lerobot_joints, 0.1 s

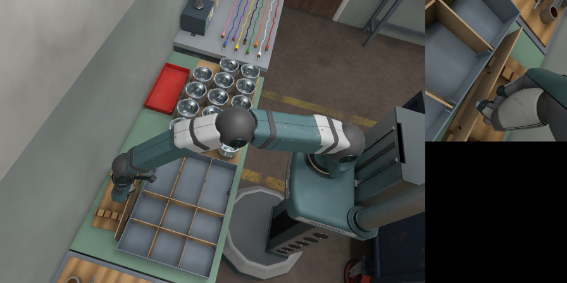R joints -21 69 63 34 -62, 672 206 88, 11 -53 -84, 23 84 -49, 0, tips 42 52 117, 21 41 115, 5 43 114. Torso joints 766. Base. Camera 391 491 1069, 3 -51 -86, -96 -27 12
{"j1.pos": -20.6, "j2.pos": 69.3, "j3.pos": 63.1, "j4.pos": 33.8, "j5.pos": -61.8, "grip.pos": 0, "thumb_x.pos": 41.7, "thumb_y.pos": 52.4, "thumb_z.pos": 117.0, "index_x.pos": 21.4, "index_y.pos": 41.1, "index_z.pos": 115.5, "middle_x.pos": 4.9, "middle_y.pos": 42.7, "middle_z.pos": 114.0, "t1.pos": 765.8, "forward.pos": 0.0, "left.pos": 0.0, "turn_left.pos": 0.0}

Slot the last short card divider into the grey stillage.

{"j1.pos": -20.5, "j2.pos": 70.6, "j3.pos": 61.9, "j4.pos": 33.7, "j5.pos": -61.9, "grip.pos": 0, "thumb_x.pos": 42.3, "thumb_y.pos": 52.7, "thumb_z.pos": 117.0, "index_x.pos": 21.2, "index_y.pos": 40.5, "index_z.pos": 115.1, "middle_x.pos": 5.0, "middle_y.pos": 42.7, "middle_z.pos": 114.1, "t1.pos": 765.7, "forward.pos": 0.0, "left.pos": 0.0, "turn_left.pos": 0.0}
